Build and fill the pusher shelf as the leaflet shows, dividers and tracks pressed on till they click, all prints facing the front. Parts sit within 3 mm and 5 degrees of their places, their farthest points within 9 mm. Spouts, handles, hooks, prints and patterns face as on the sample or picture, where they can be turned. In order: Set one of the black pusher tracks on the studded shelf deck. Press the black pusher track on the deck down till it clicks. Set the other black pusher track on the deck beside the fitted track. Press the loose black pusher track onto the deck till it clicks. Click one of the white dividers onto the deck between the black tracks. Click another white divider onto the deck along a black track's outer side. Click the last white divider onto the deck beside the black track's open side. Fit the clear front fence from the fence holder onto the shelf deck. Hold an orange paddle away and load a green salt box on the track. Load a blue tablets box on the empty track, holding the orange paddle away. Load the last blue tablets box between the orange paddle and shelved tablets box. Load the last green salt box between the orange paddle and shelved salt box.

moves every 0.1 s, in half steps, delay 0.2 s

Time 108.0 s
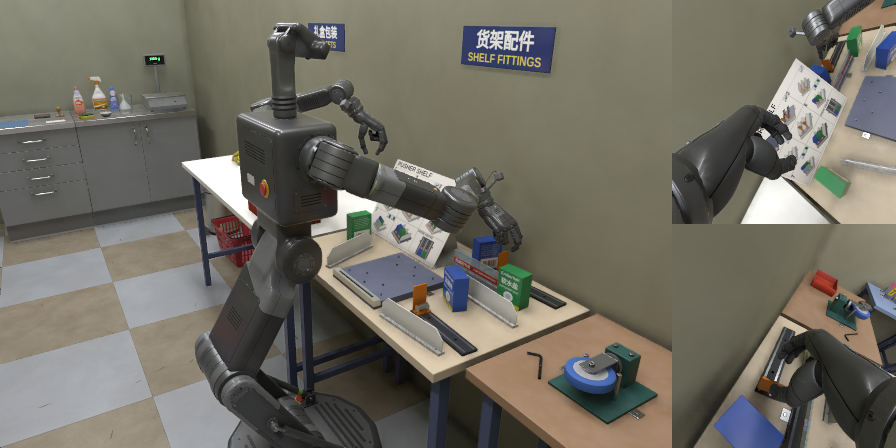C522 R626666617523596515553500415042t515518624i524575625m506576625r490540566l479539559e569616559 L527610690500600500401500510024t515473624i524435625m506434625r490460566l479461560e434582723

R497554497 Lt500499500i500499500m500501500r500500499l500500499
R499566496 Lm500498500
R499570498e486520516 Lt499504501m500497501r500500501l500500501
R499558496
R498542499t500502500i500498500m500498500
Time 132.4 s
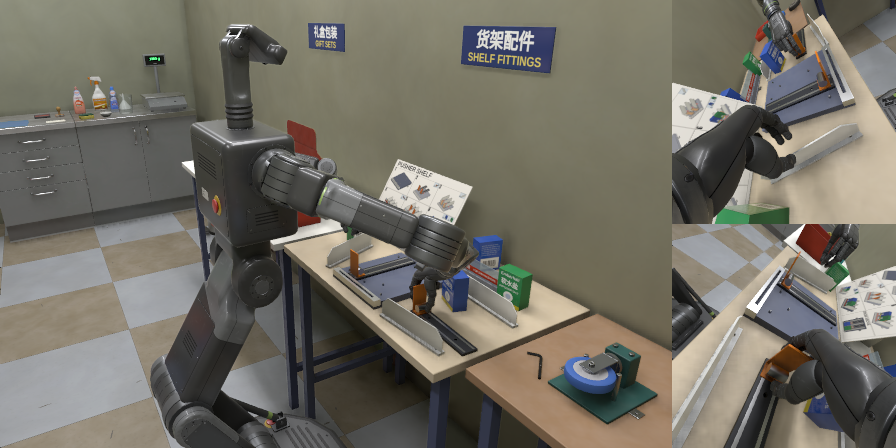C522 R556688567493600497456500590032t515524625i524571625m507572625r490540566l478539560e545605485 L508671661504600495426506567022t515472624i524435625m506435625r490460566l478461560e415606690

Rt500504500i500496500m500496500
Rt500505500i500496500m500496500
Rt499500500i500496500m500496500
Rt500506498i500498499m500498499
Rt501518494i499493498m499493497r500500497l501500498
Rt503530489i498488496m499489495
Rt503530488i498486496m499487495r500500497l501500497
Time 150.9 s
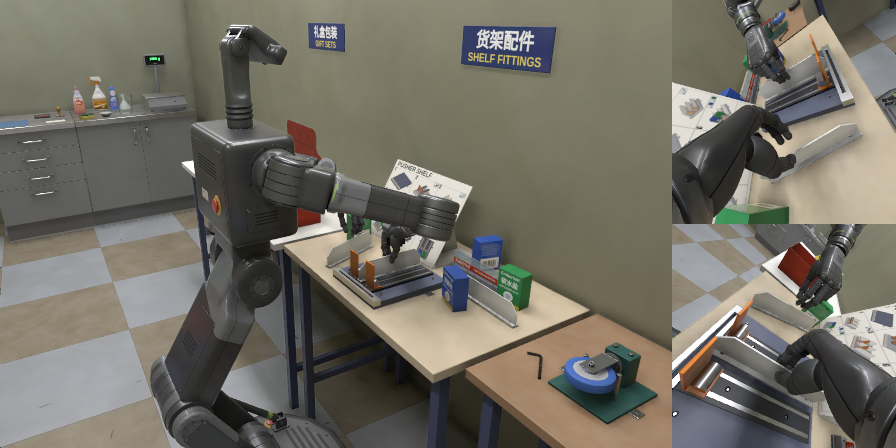C522 R538677616495600507452491587000t515540624i524552626m506553625r490543556l478541551e551606520 L508671661504600495426506567022t515472624i524435625m506435625r490460566l478461560e415606690

R502522493495500497500e498508507
R502518493
hold
hold
R500506494500500500500
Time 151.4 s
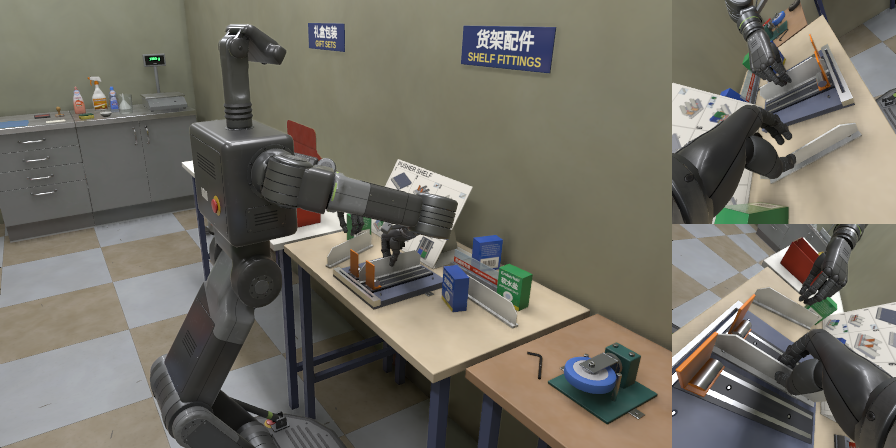C522 R538679616496600505452494587000t515540624i523552625m506553625r490543556l478541551e551605522 L507671661505600495426506567022t515472624i524435625m506435625r490460566l478461560e415606690

R498500494501500502500
R499496496502500501500
R499492496502500501500
R497492497502500501500
hold
Rt501516493m500492495
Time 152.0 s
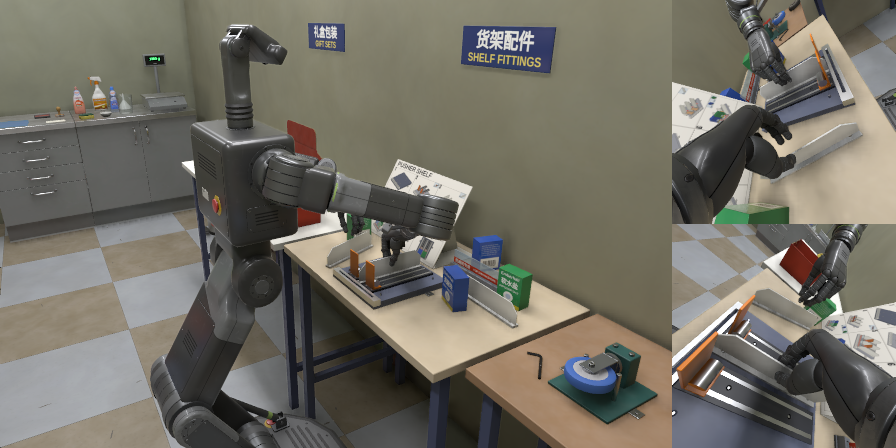C522 R538679616495600506452492587000t515540624i523552626m506553625r490543556l478541551e551606521 L508671661504600495426506567022t515472624i524435625m506435625r490460566l478461560e415606690

hold
hold
R499496498t501508497i499495498m499496498 L499512496499500498500
R499498498t500501500i500501500m499500500 L498528494
Rt500499500m500501500 L498542494e507514496
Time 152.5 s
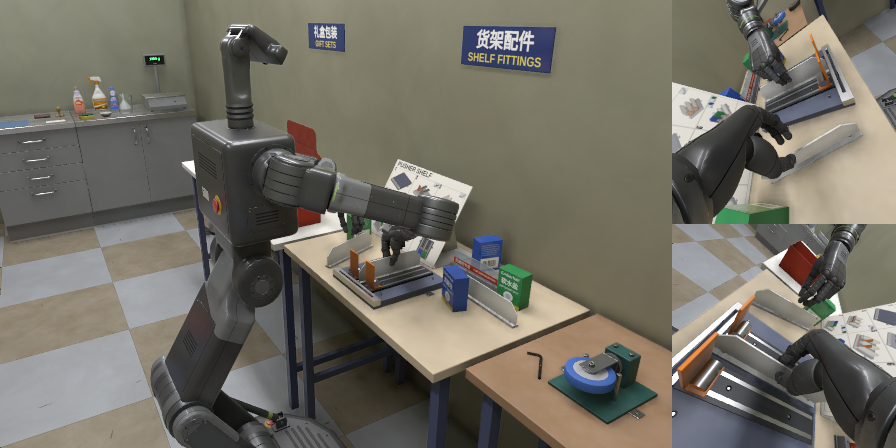C522 R538679616495600507452492587000t515540624i523552626m507552625r490543556l478541551e551606520 L508671661504600495426506567022t515472624i524435625m506435625r490460566l478461560e415606690

Rt500499500i500502500m500502500 L499544498t500497500i500503500m500503500
Rt500499500i500502500m500502500 L499536498t500495500i500505500m500505500
Rt500498500i500503500m500503500 L499524498t500495500i500505500m500505500
Rt500492500i500509500m500509500r500498504l500500502 L499512498t500496500i500506500m500505500
R499496496t501492500i500509500m500509500r500499504l500499503 Lt500496500i500505500m500505500
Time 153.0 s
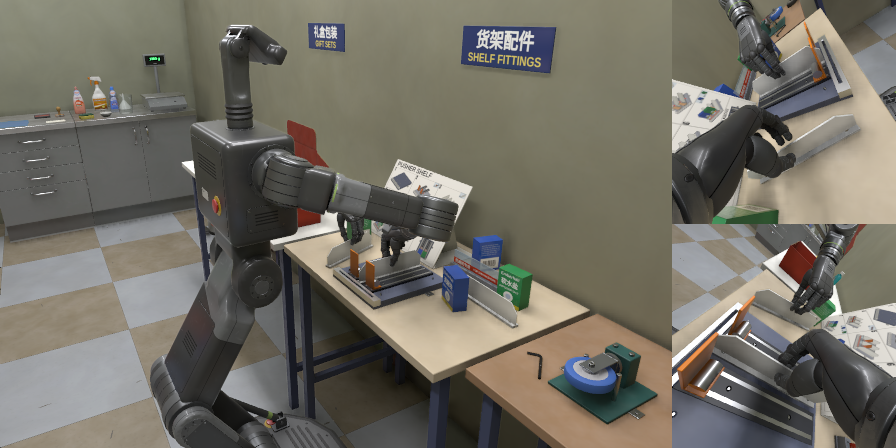C522 R537679616495600507452491587003t514537624i523554626m507555625r490543556l478541551e551606521 L508681661505600495426507567017t515470624i524437626m506437625r490460566l478461560e416610689

R499484496t501495500i501507500r500498507l501498506 L499498498t500496500i500506500m500505500
R501466496500502500500t500499500i501502500m500501500r500500504 Lt500496500i500506500m500505500
R506440492500506500500t500499500i501502500m500502500r500500503l500500503 Lt500496500i500506500m500505500
R519424485500514500500r500500502l500500502 Lt500496500m500505500
R543422466500530500500r500500502e513436447 Lt500497499i499503499m500501499
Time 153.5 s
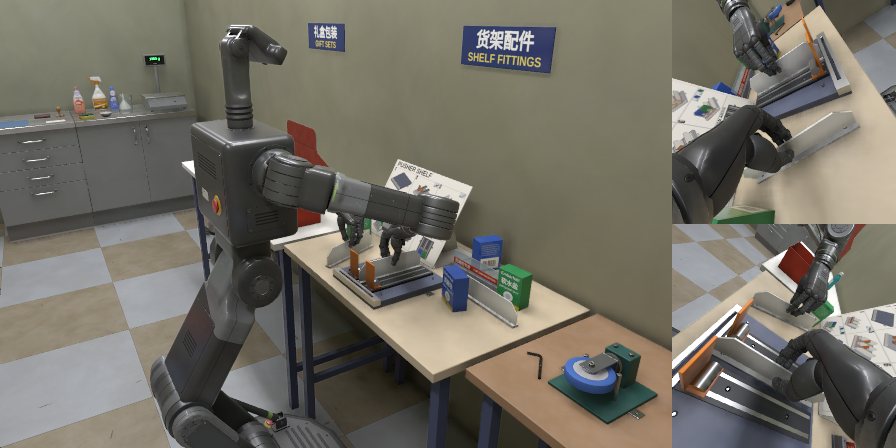C522 R538677616495600507452492587019t515530624i523564626m507564625r490541562l478540556e551604520 L508683661505600495426507567004t515464624i524445626m506444626r490460566l478461560e417610689

R567432449500548500500t500499500e508434431 Lt501490496i498505497m500504497r500500498l501500498
R584452436500558500500r500499501l501500501e502440423 Lt502483493i497508496m499507495r500500497
R586472433500562500500r500499501 Lt502482492i498509496m499508495r500500497l501500497
R576486442500554500500 Lt502483493m499508496r500500497
R562490454500544500500r500500501 Lr500500497l501500497
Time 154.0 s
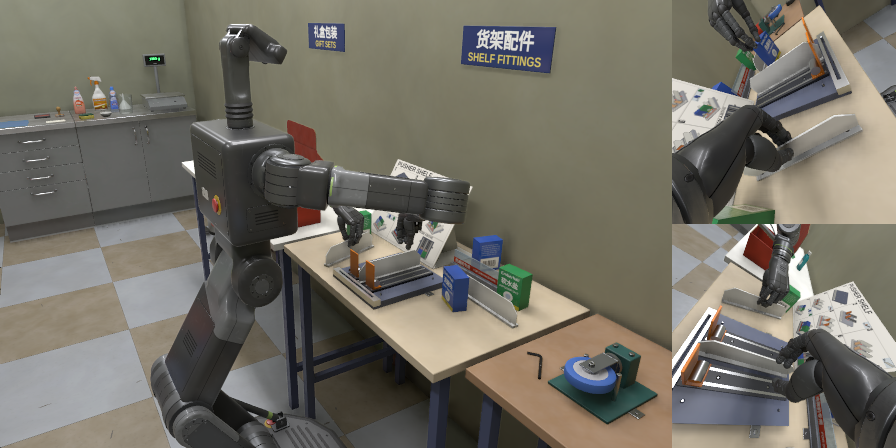C522 R551659607497600508481492598022t515529624i524565626m507566625r490541565l478539559e553590506 L508683661505600495426507567000t515461624i523448625m506447625r490460564l479461558e417610689

R543494468500532500500 Lr500500497
R526494481500520500500 Lr500500497l500499498
R511498489500510500500 Lr500499497l500500498
hold
Lr500499498l500499498
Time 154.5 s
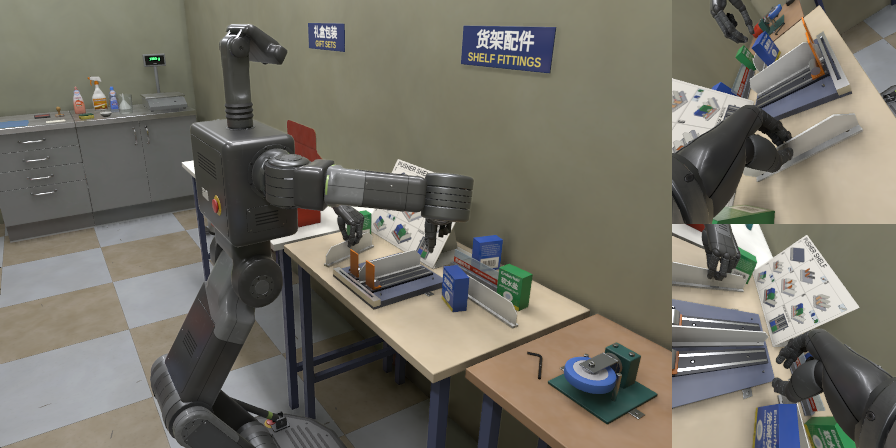C522 R565657596500600508516492598022t515529624i524565626m507566625r490540566l479539559e552585495 L508683661505600495426507567000t515461624i524449625m506447625r490460560l479460554e417610689

hold
hold
R508496492500506500500 L498490499r500499499l500499499
R521496484500516500500e498494494 L499478498
R540494471500528500500e496494485 L501464496
R555494458499538498500e493494475 L506454492500502500500r499499499
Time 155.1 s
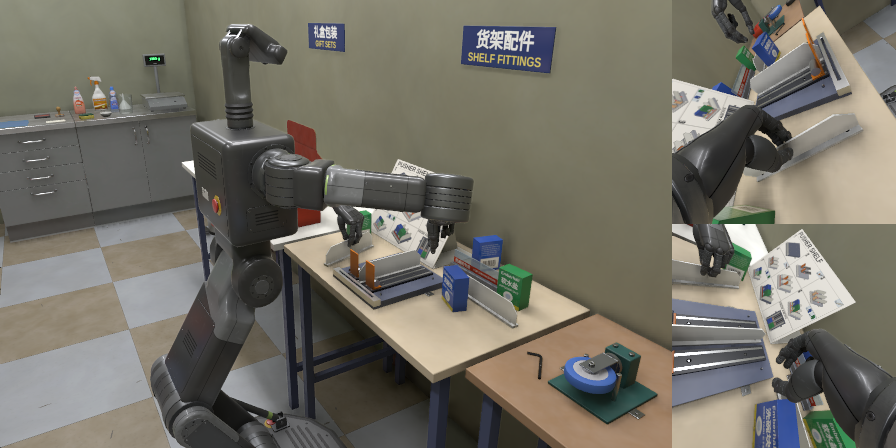C522 R567657595500600508520492598022t515529624i524565626m507566625r490540566l479539559e552585495 L508682661505600495426507567000t515461624i524449625m506447625r490459557l478459552e417610689

R572492445499550498500 L517452479500508500500
R583490438498560501500 L532454464500514500500
R590494434498564501500 L551460443500522500500
R590504436500564500500 L566468430500526500500e588506487
R587520439500562500500 L571474425500528500500
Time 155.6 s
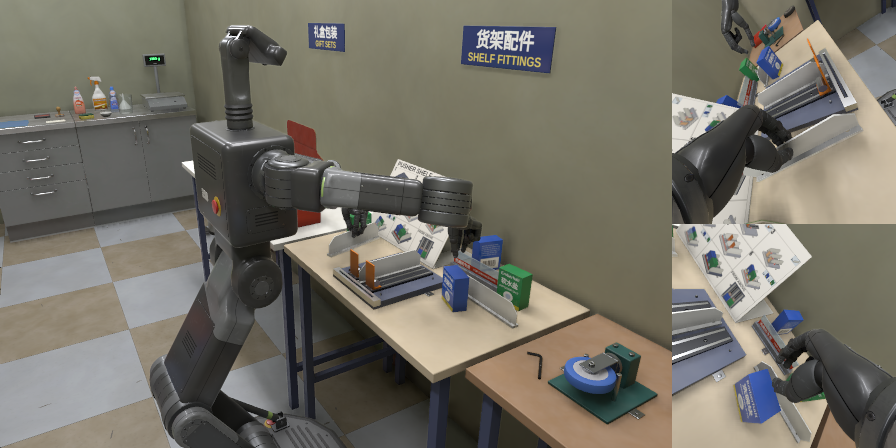C522 R584656583504600506558493581022t515528624i524565626m507566625r490540566l479539559e550585488 L512671656505600495431507572000t515461624i524449625m506447625r490458556l478458551e420608690

R577536446500554500500 L566480430500526500500
R551554459498540499500 L553494442500522500500
R529560476499524498500 L536506457499516498500
R510550491499510498500 L518520476499508498500
R499534498 L508526490
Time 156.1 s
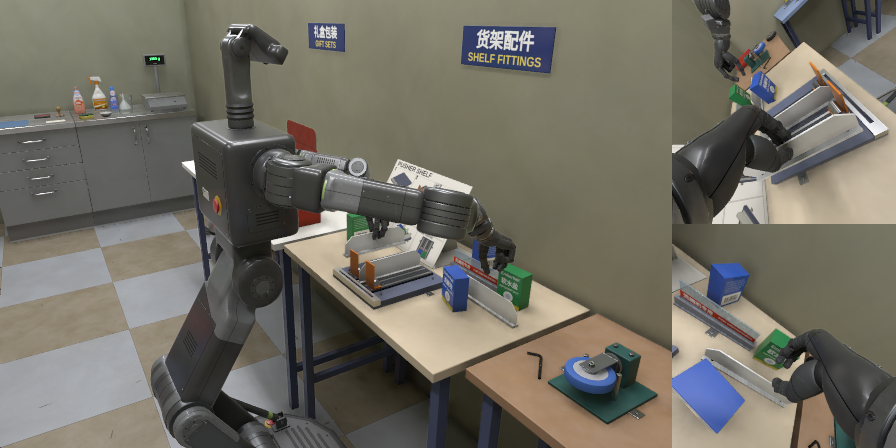C522 R603665570506600503588493547022t515528624i524565626m507566625r490540566l479539559e549590487 L529667639503600494449507585000t515461624i524449625m506447625r490458556l478458551e442611685

R496514501 L501522498
L498516499500500500500
R498498501
hold
hold
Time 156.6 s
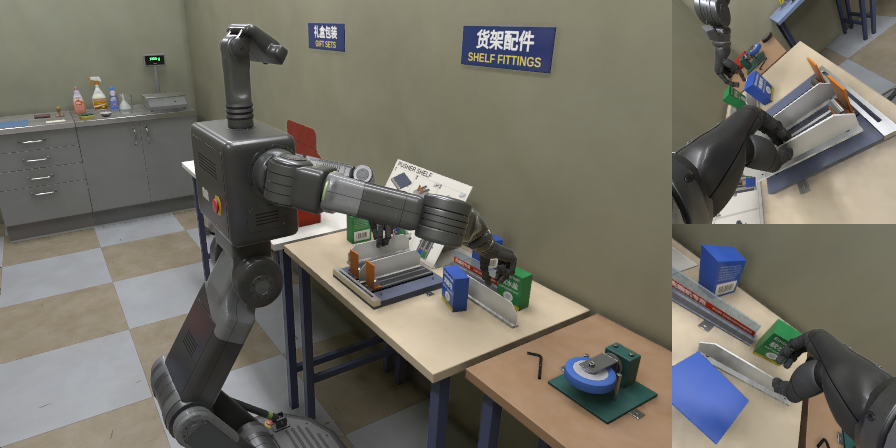C522 R604671569506600503589493545022t515528624i524565626m507566625r490540566l479539559e549595489 L531673637504600493451507587000t515461624i524449625m506447625r490458556l478458551e446614682

hold
hold
hold
L497498503
R496496501
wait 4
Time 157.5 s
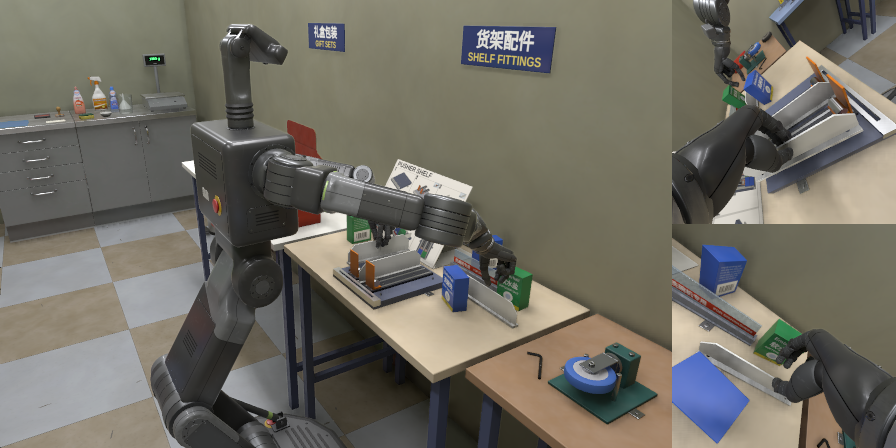C522 R604671569506600503589493545022t515528624i524565626m507566625r490540566l479539559e549595489 L531673637504600493451507587000t515461624i524449625m506447625r490458556l478458551e446614682

R498498501
hold
R498498501
Li497510496r500499500
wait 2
L491500496499496498500
L481504493497492497500
L477510490497492497500
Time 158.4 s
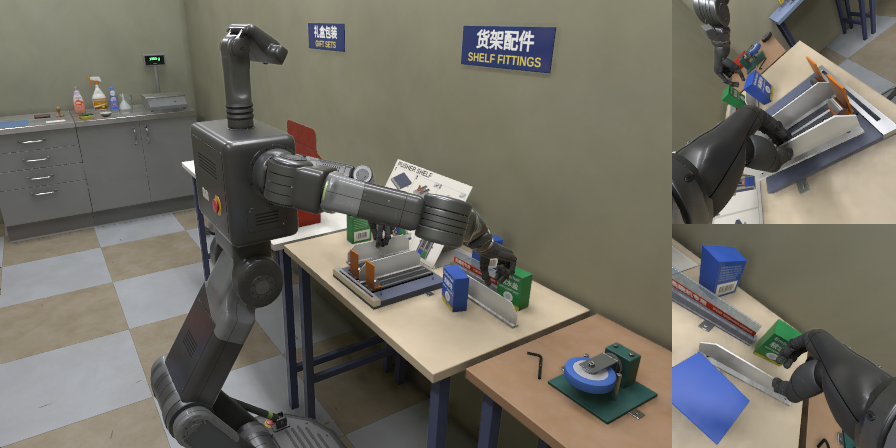C522 R604671569506600503589493545022t515528624i524565626m507566625r490540566l479539559e549595489 L531673637504600493451507587000t515461624i525449625m506447625r490457556l478458551e446614682

L479512491e483504505
Re503492505 L488514493e494502502
L494516500e499504498
L498516501e501508496
L497518503502500501500e503508495
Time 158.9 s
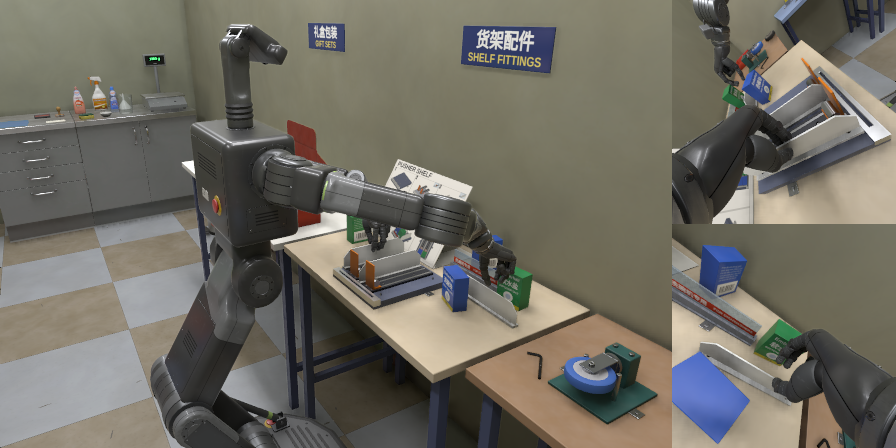C522 R604671569506600503589493545022t515528624i524565626m507566625r490540566l479539559e549594490 L527676635506600492447510584000t515461624i525449625m506447625r490457556l478458551e441615683

L494520502503500503500e505504497
L495520503505500503500
L495520503
hold
hold
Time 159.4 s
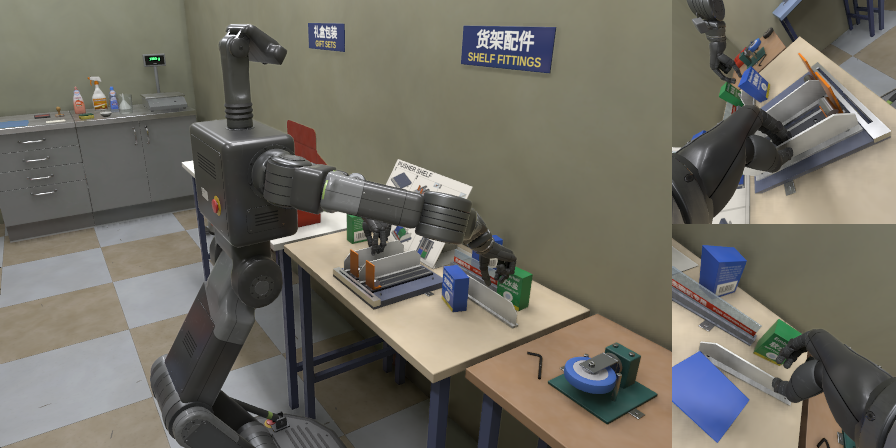C522 R604671569507600503589493545022t515528624i524565626m507566625r490540566l479539559e549594490 L527678635505600494447508584000t515460623i525449625m506447625r490457556l478458551e442616682

hold
L495506503500500500500
L496500501498500501500
L496496501498500499500t503484494i496511495
L498492501498500499500
L498492499498500499500
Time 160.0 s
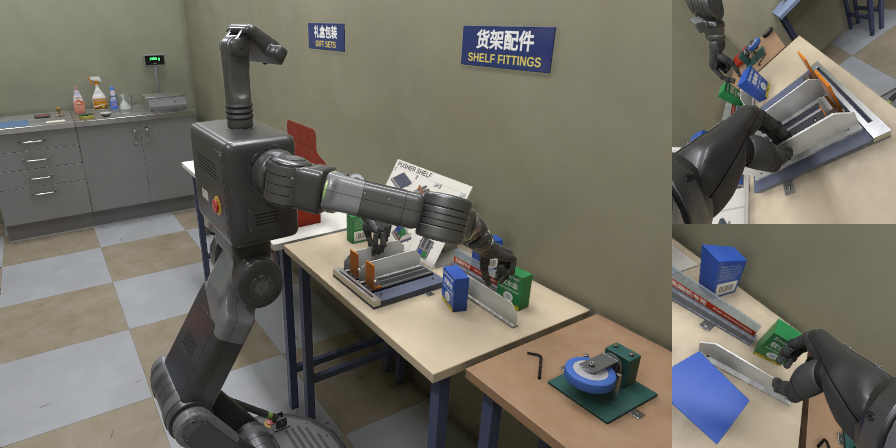C522 R604671569506600503589493545022t515528624i524565626m507566625r490540566l479539559e549594490 L527679635505600493447508584000t515460623i525449625m506447625r490457556l478458551e442616682

hold
hold
R497512497 L498494501t503487496i497508497m500506497
R497528495500502500500 L498496501t501496499i499503499m500502499
R497542495 L498498501t500501500i500499500m500499500
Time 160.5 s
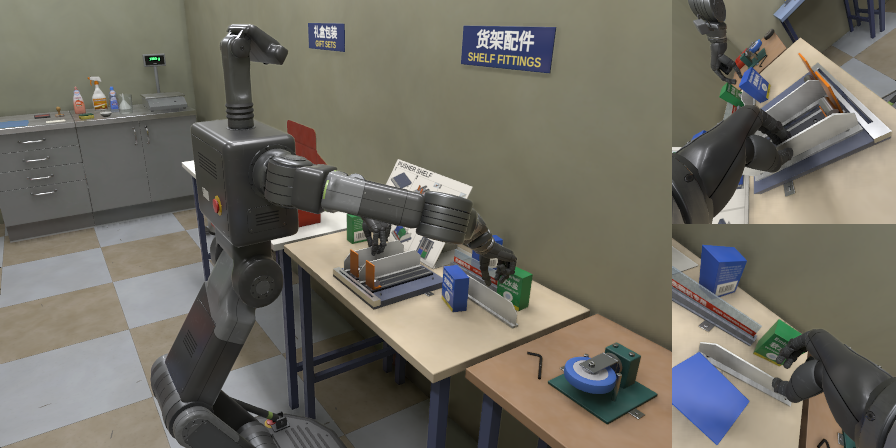C522 R604671569507600503589493545022t515528624i524565626m507566625r490540566l479539559e549594490 L527678635506600492447510584000t515461624i524449625m506447625r490457556l478458551e441616682

R498544499t500502500i500496500m500497500 Lt500501500i501499500m500499500
R498538501t500504500i500494500m500495500 Lt500502500i500498500m500498500
R498524501t500504500i500494500m500495500 Lt500502500i500498500m500498500
R498510501500500500500t500504500i500494500m500495500 Lt500506500i500493500m500494500r500501501l500501501
Rt500504500i500494500m500495500 L498496499t500507500i500490500m500491500r500502504l500502504
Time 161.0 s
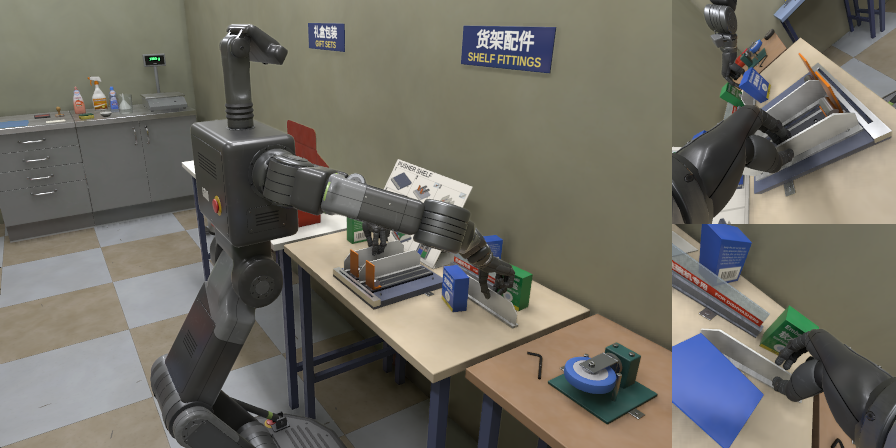C522 R604681569506600503589493545016t515531624i524561626m507562625r490540566l479539559e549599492 L527678635506600492447510584003t515463624i524446626m506445625r490457556l478458551e441616682

R498498501i500494500m500495500 L498486499r500501503l500501503
Rt500504500i500493499m500495500 L498472501r500501506l501501505
Rt500504500m500495500 L503452505r500501505l501501504
Rt500504500m500495500 L512436513502500501500r500501505l501501504
Rt500503499i499498499m500499499 L531424531505500503500r500500502
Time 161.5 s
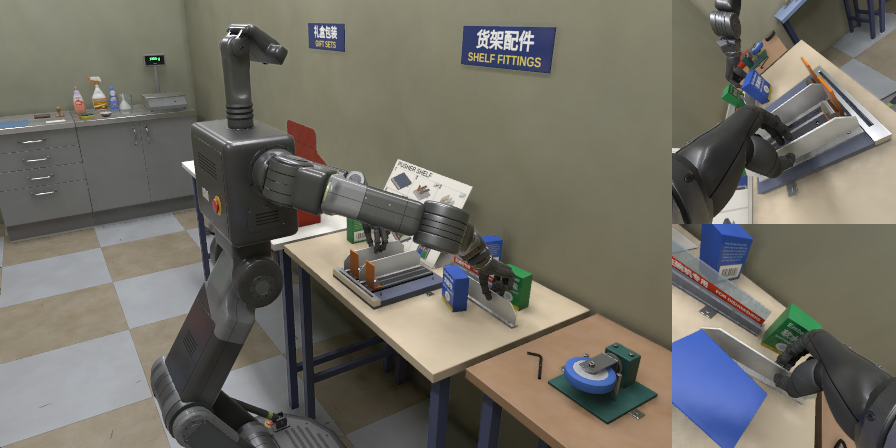C522 R604683569506600503589493545002t515536624i524552626m507555625r490540566l479539559e549600492 L527675635506600492447510584019t515470624i524436626m506436625r490459562l478460556e441615683

Rt501510496i498495498m499497497r500500498l500500498 L548422549505500505500r500500502
Rt502517493i497492496m499494495r500500497 L562426560505500505500l500500501e558456493
Ri497491496m499493496l501500497 L564430561507500504500
Rt502516494m499492497r500500497 L556442553507500504500
Ri498491497r500500497l501501498 L545450544505500503500
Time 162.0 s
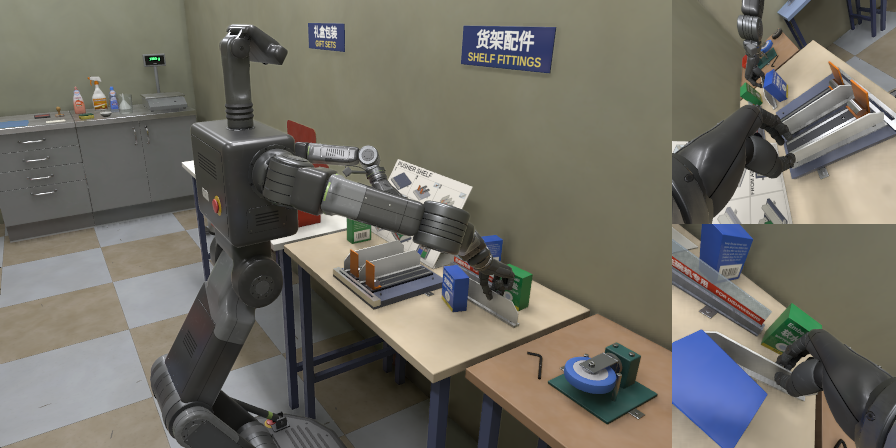C522 R604683569506600503589493545000t515539623i524551625m506553624r490540564l479539558e549600492 L538657646503600496447505585020t515471624i524436626m506436625r490460566l479461559e449607683

Rl500500498 L529468530505500503500
Rm500493496r500500497l500500498 L518478520
L506490509
Rr500501497l500501498
hold
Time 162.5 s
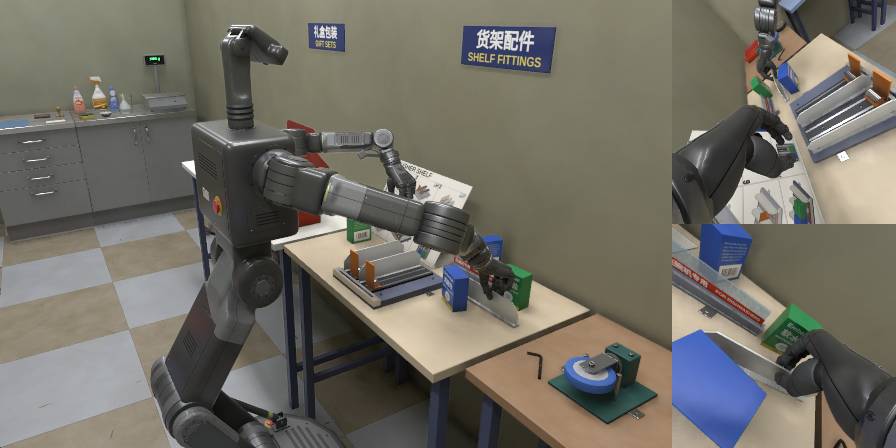C522 R604683569506600503589493545000t515539624i524551625m506552625r490540560l479540554e549600492 L547648655500600500447500585020t515471624i524436626m506436625r490460566l478461560e460600680

hold
R498488501r500501498l500501498
R498474501
R498456501
R498442499r499502499
R498416499e502454483
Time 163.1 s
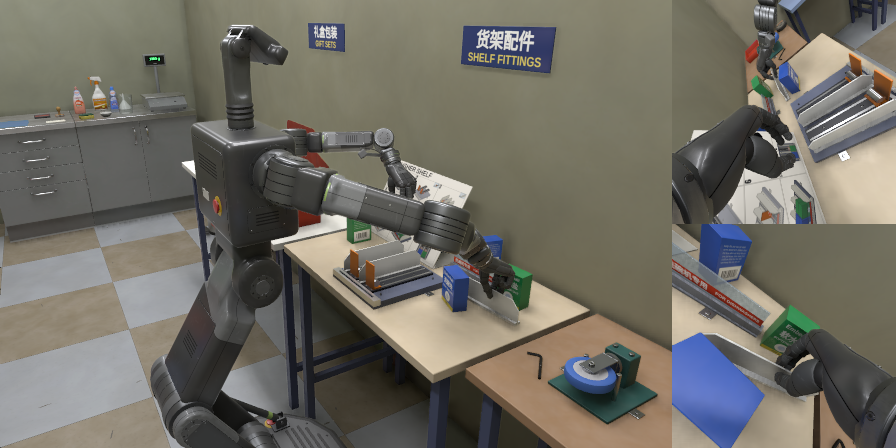C522 R604681569506600503589493545000t515539624i524551625m506552625r490542556l478541551e549599492 L547647655500600500447500585020t515471624i524436626m506436625r490460566l478461560e460600680

R498396499e501444481
R495382503500496500500
R486386508500488500500
R470404519500474500500
R454428529500458500500
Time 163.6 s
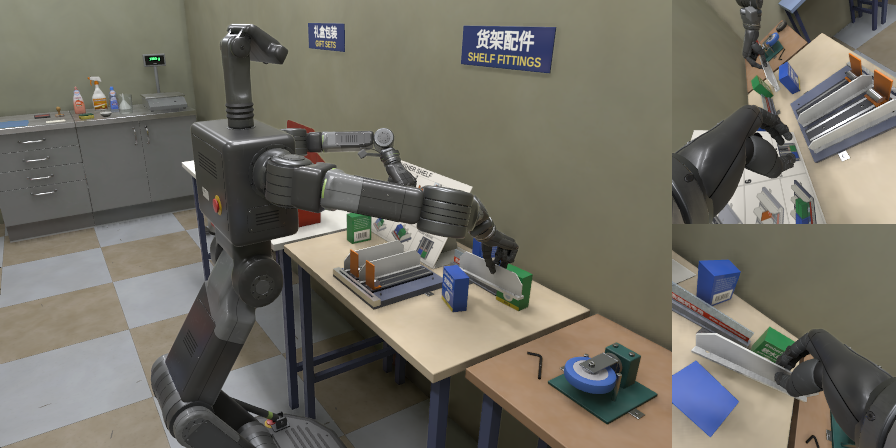C522 R604659569506600503589493545000t515539624i524551625m506552625r490543556l478542551e549588486 L547647655500600500447500585020t515471624i524436626m506436625r490460566l478461560e460599680

R444454538500446500500
R439472543500440500500
R435488544498438501500e505488509
R435494544500436500500e506494513
R433502545500436500500e510502522
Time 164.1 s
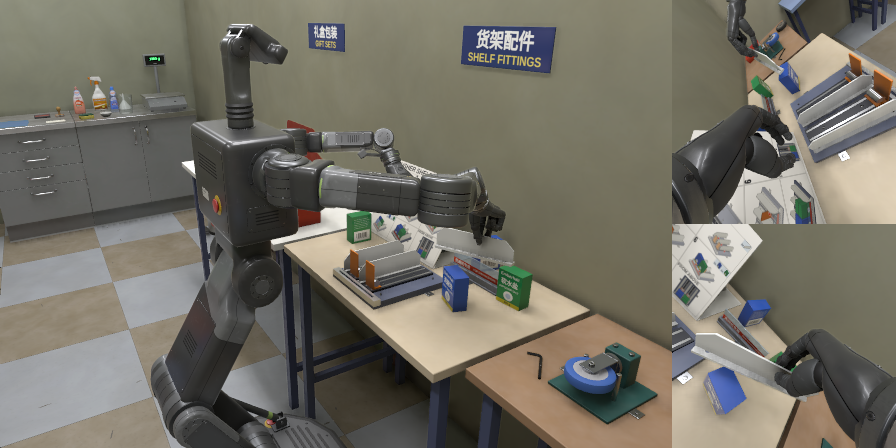C522 R593643576505600505566493575000t515539624i524551625m506552625r490543556l478542551e548582483 L547647655500600500447500585020t515471624i524436626m506436625r490460566l478461560e460599680

R435506542500436500500 Le502498499
R435512542500436500500
R435510544501438502500 L498492501
R433526543499436502500
R435528544500436500500i497491496m499494497
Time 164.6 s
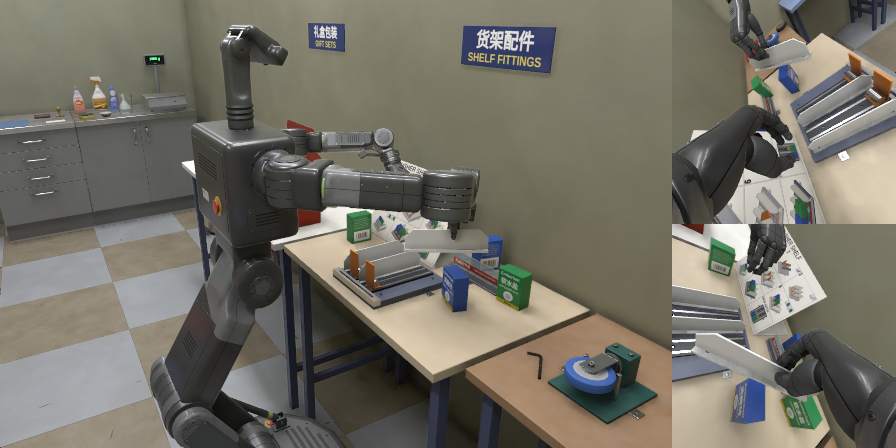C522 R577643588502600507516493598000t515539624i524551625m506552625r490543556l478542551e550581488 L547647655500600500447500585020t515471624i524436626m506436625r490460566l478461560e460599680

R435546542502438499500
R438564540500442500500
R454580529500456500500
R472582518500474500500
R487572506500488500500
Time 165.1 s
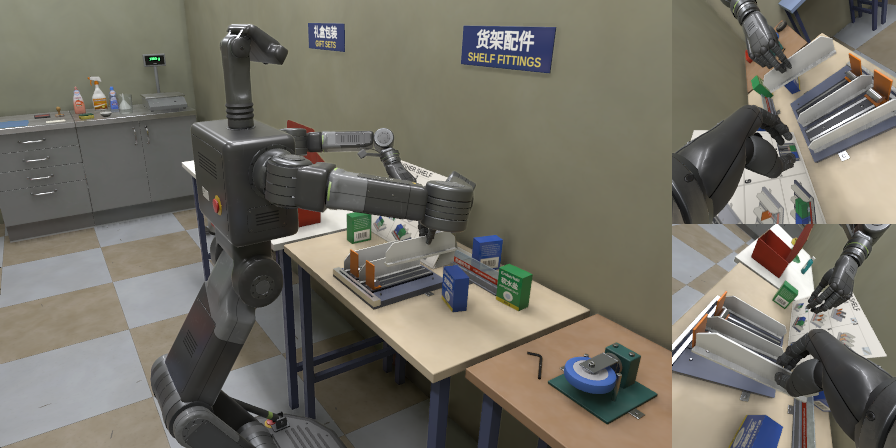C522 R560654599497600506463493592000t515539624i523551625m505552625r490543556l478542551e552593502 L547647655500600500447500585020t515471624i524436626m506436625r490460566l478461560e460599680

R496552501e496524518
R499532498
R499518498
hold
hold
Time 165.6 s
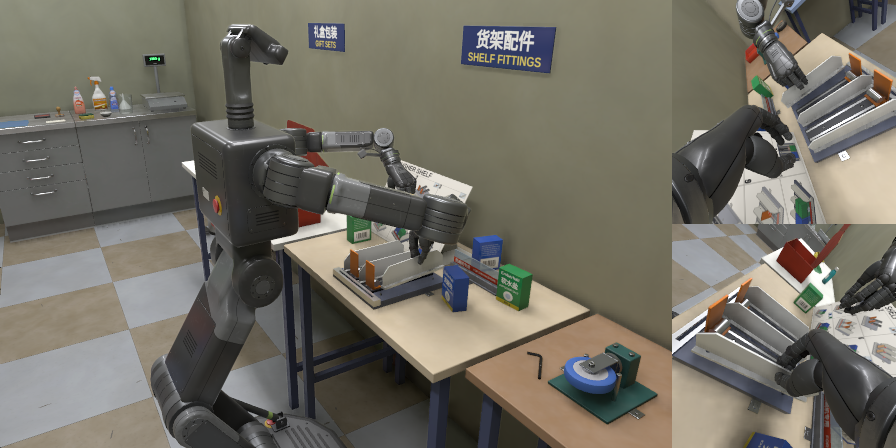C522 R557671601496600505451493587000t515539624i523551625m505552625r490543556l478542551e552602508 L547647655500600500447500585020t515471624i524436626m506436625r490460566l478461560e460599680

hold
R498498499
hold
R497498497
hold
R499498498
hold
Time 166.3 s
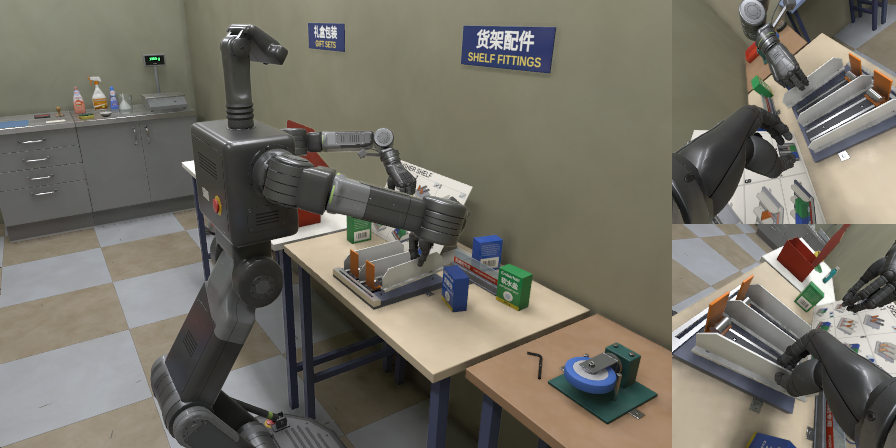C522 R557672601496600506451493587000t515539624i523551625m505552625r490543556l478542551e551603508 L547647655500600500447500585020t515471624i524436626m506436625r490460566l478461560e460599680

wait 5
R493502498501504502500
R488506495502506506500
R483508492500508508500
R481508491500506506500
R483510492t501516494i497490496m500495498
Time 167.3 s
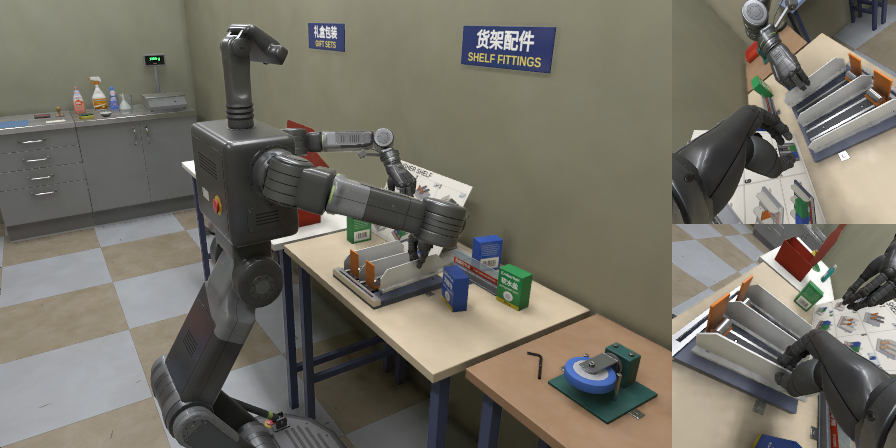C522 R556673601494600506453492588000t515539624i523551625m505552625r490543556l478542551e551603507 L547647655500600500447500585020t515471624i524436626m506436625r490460566l478461560e460599680

R490514494
R496514499
R498514499
R499514498
R499518496498500499500
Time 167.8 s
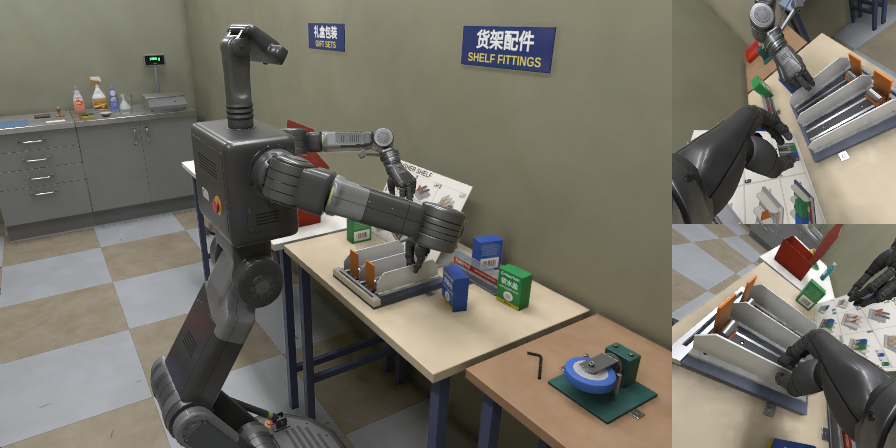C522 R553677599492599506456491589000t514539624i522550625m506553625r490543556l478542551e550605506 L547647655500600500447500585020t515471624i524436626m506436625r490460566l478461560e460599680

R499522496495500497500
R499522496
hold
hold
hold
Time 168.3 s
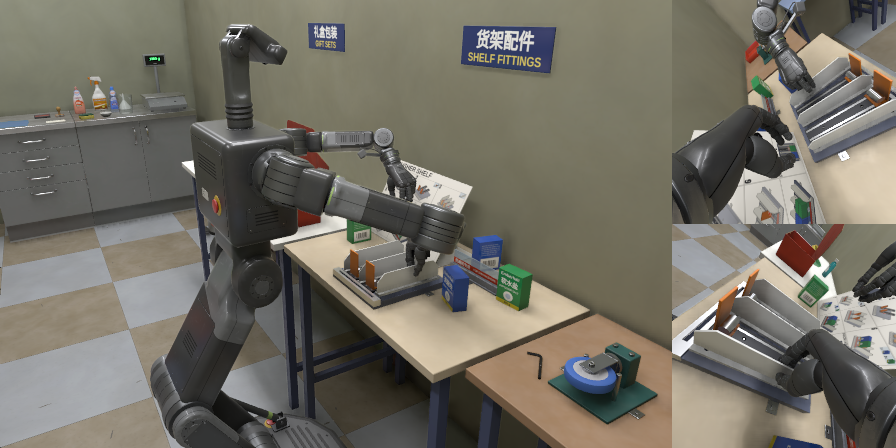C522 R553679599493600504456493590000t513539623i522551625m506553625r490543556l478542551e550606507 L547647655500600500447500585020t515471624i524436626m506436625r490460566l478461560e460599680

R497512497498500499500
R499518496496500499500
R498520494
R498518494496500499500
R498514494t504515495m500494497
R498512494
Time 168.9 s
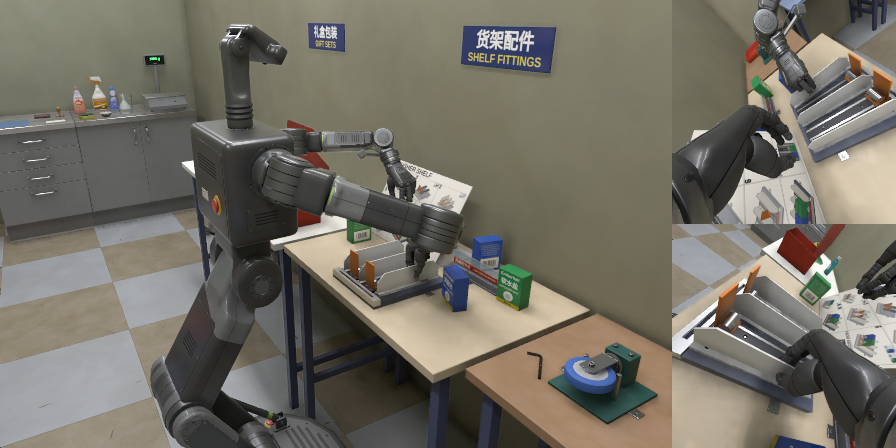C522 R554681599493600503456494590000t513539623i522551625m506553625r490543556l478542551e550607508 L547647655500600500447500585020t515471624i524436626m506436625r490460566l478461560e460599680

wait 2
R499504496
R497498497500500500500
R496494499501502498500
R496490499503504497500
R494490502503504495500
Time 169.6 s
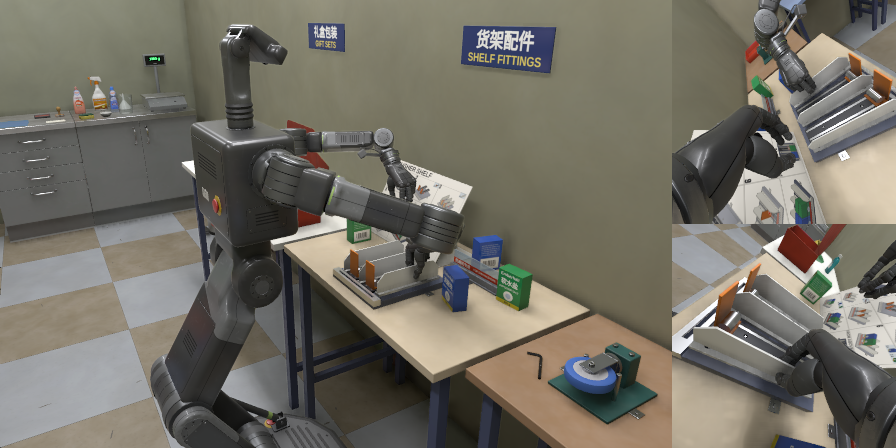C522 R554681599494600502457495590000t513539624i522551625m506553625r490543556l478542551e550607508 L547647656500600500447500585020t515471624i524436626m506436625r490460566l478461560e460599680

R494492502503504495500
R496494501501504498500
hold
hold
R498498499
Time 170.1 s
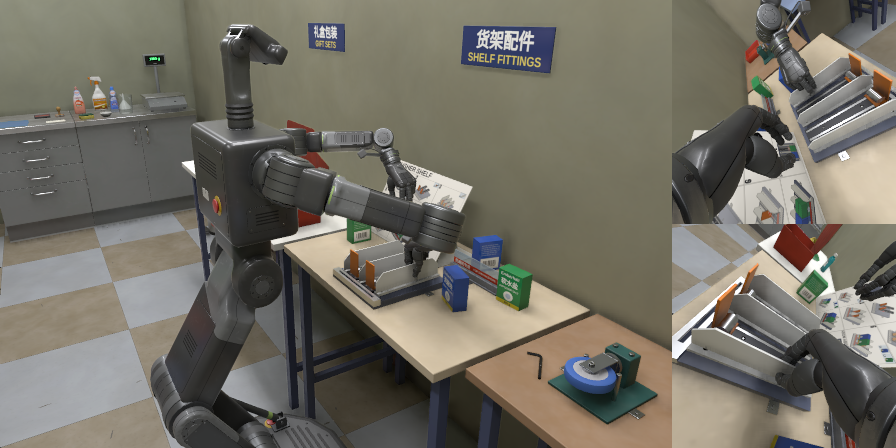C522 R553680599497600504460495591000t513539624i522551625m506553625r490543556l478542551e550606506 L547647655500600500447500585020t515471624i524436626m506436625r490460566l478461560e460599680

Rt505515494m499493496
hold
hold
hold
hold
R500498500502502501500e501498502
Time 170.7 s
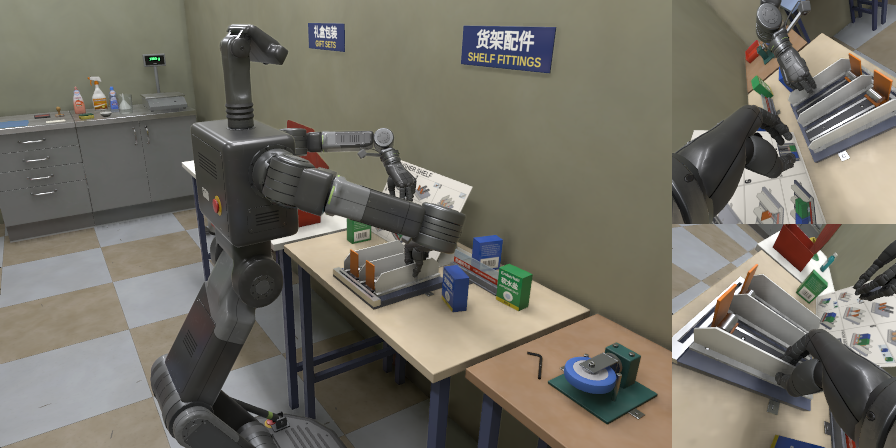C522 R553680599497600504460495591000t514539624i522551625m506553625r490543556l478542551e550606506 L547647655500600500447500585020t515471624i524436626m506436625r490460566l478461560e460599680

R499498498505502503500
R499504498503502503500
R498510499
R500512500
R499514498498500499500
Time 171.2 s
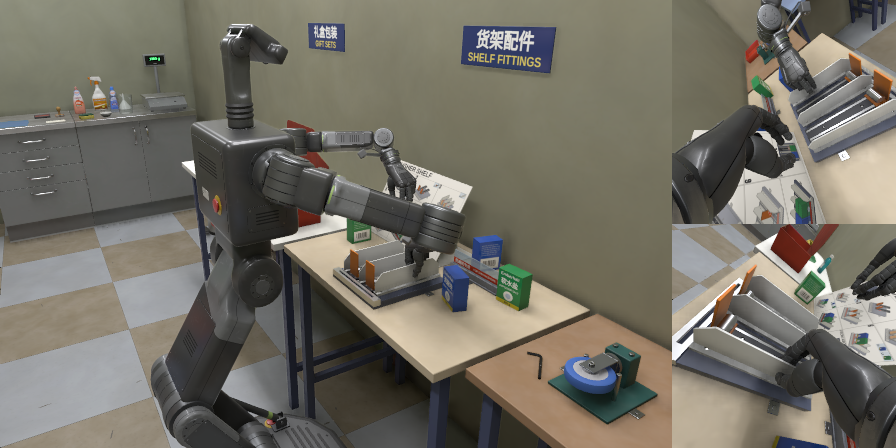C522 R553681599495600506461492592000t514539623i522551625m506553625r490543556l478542551e550606505 L547647655500600500447500585020t515471624i524436626m506436625r490460566l478461560e460599680

R499516496
R498520494495500497500
hold
R498518494
hold
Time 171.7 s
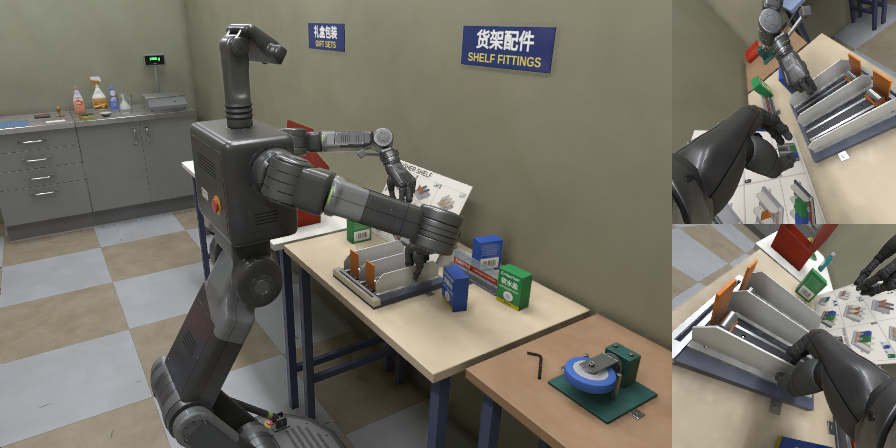C522 R553682599496600505461493592000t514539623i522551625m506553625r490544555l478542551e550607506 L547647655500600500447500585020t515471624i524436626m506436625r490460566l478461560e460599680

Rt503516494i499492496m500493496
hold
R498514494499500502500
R498508494
R499500496501500504500
R497494497
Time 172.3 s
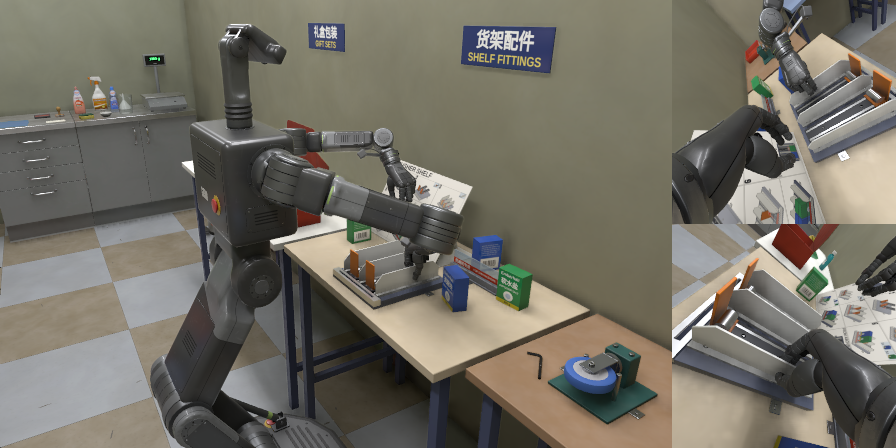C522 R553683599497600505461494592000t514539623i523550625m506552624r489544555l478542551e550607507 L547647655500600500447500585020t515471624i524436626m506436625r490460566l478461560e460599680

R497492497503500503500
hold
hold
R496494499t502512496i498493498m499494498
R496496499t501504499i499498499m500498499
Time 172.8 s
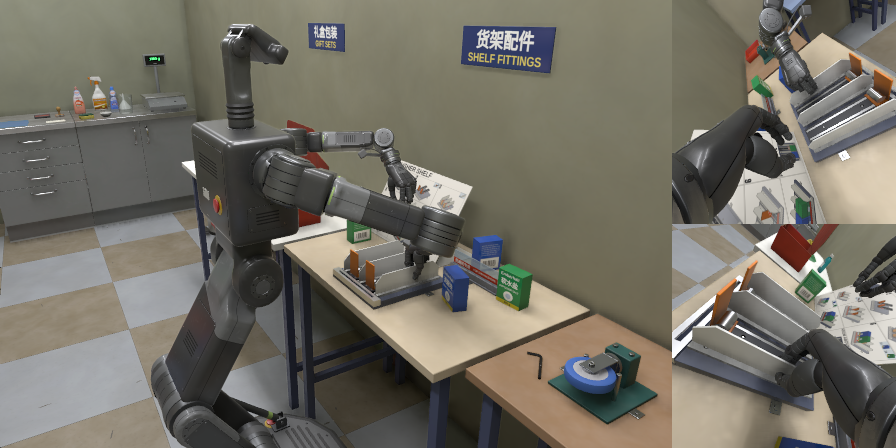C522 R553682599495600507461492592000t514539623i523551625m506553624r489544556l478542551e550608505 L547648656500600500447500585020t515471624i524436626m506436625r490460566l478461560e460599680

Rt500499500i500501500m500501500
Rt500499500
Rt501499500i500502500m500502500
Rt501498500i500503500m500503500
Rt501494500i500508500m500507500r500499501l500499501
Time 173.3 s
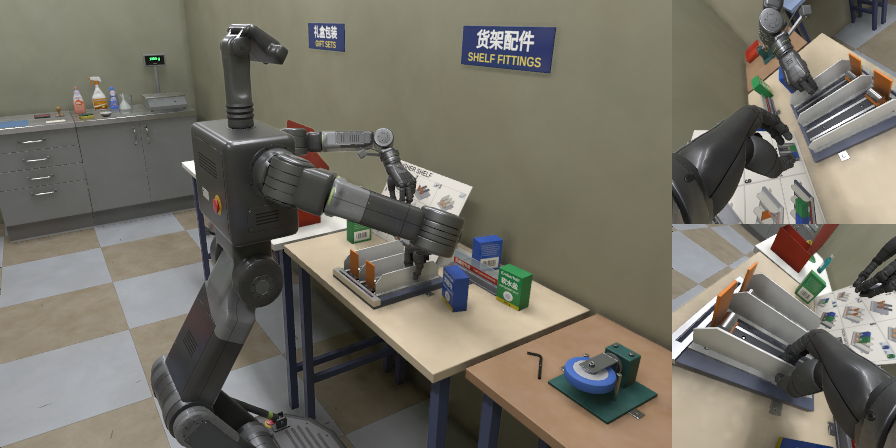C522 R553682599495600507461492592002t513537624i523552625m506554625r489544556l478542551e550608505 L547647655500600500447500585020t515471624i524436626m506436625r490460566l478461560e460599680

R500496500t501492500i500510500m500508500r501497503
R500484500t501494500r501496505l500499504
R498466499t500498500i500505500r500499506
R498446499m500502500r500500504l501499506e510464491
R502434499500504500500t500499500i500502500m500502500l501500503
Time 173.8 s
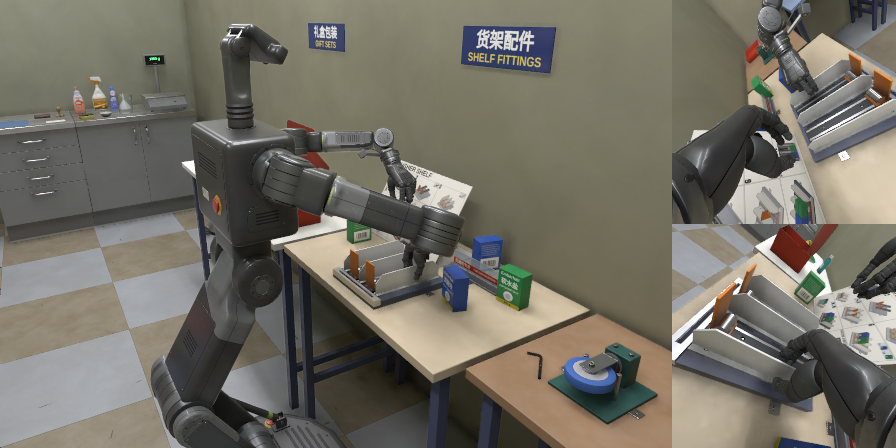C522 R553680599495600507461492592019t515529624i523563625m506563625r490540560l478540553e550607505 L547647655500600500447500585020t515471624i524436626m506436625r490460566l478461560e460599680

R513426503500514500500r500500502l500500503
R527428507499524498500r500500502l500500502
R545444513499538496500r500500502l501499502
R559464517501552496500r500500502
R569484519501560496500
